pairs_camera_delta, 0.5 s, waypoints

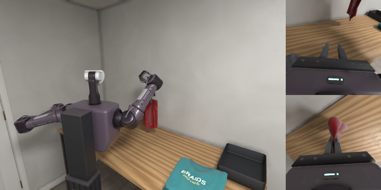R 72 60 1404, 8 88 47, 49 37 -79, 7. L -510 207 1404, 83 32 45, 40 22 -89, 29. Base. Camera 779, 0 -97 -24

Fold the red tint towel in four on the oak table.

R: position x=+4 y=-3 z=+6 rotation rx=-4.0 ry=-16.4 rz=-7.5 grip=-3 | L: position x=+0 y=+0 z=+0 rotation rx=-0.1 ry=+0.0 rz=+0.0
